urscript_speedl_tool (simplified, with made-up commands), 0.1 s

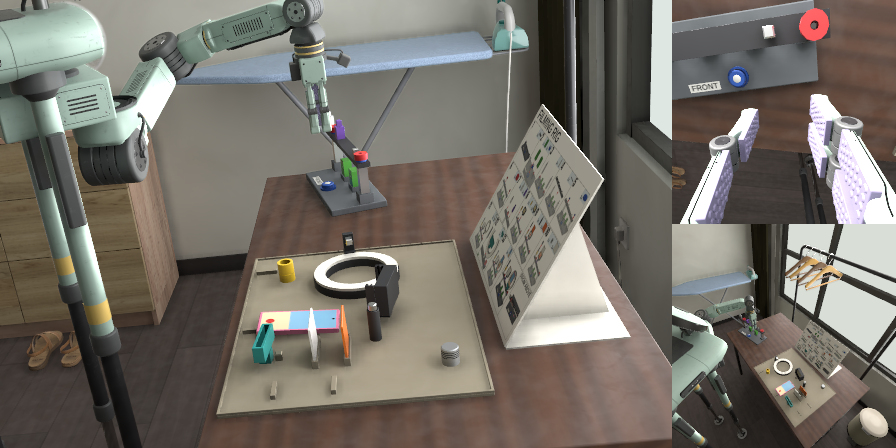R -95 512 1872, 2 100 1, 9 1 -100, 44. Base. Camera 1497, -4 38 93, 99 11 0

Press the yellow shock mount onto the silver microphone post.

speedl(in_tool([-0.066, 0.220, 0.049, 0.02, -0.04, 0.20]), a=5)
rq_move(161)
set_base([0.000, 0.000, 0.00])
